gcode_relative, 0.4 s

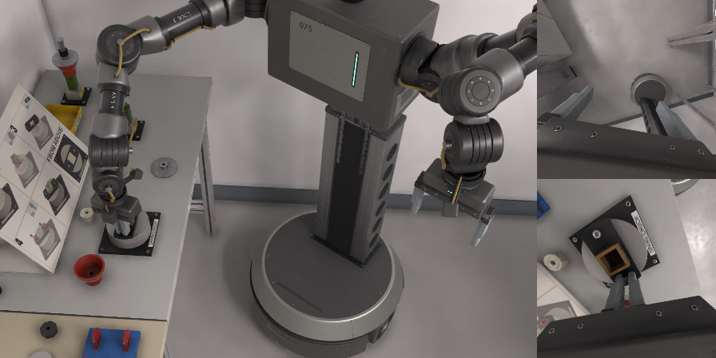R 614 -270 73, 0 1 -100, -29 96 1, 9. L 416 445 464, 0 0 -100, 0 -100 0, 110. Camera 1184 621 1413, -52 -39 -76, -60 80 0

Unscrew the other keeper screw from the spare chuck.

T1 G91 G1 X-0.9 Y0.8 Z0.1 A-0.4 B0.1 C10.7 S24.0
T2 G91 G1 X0.0 Y0.1 Z0.0
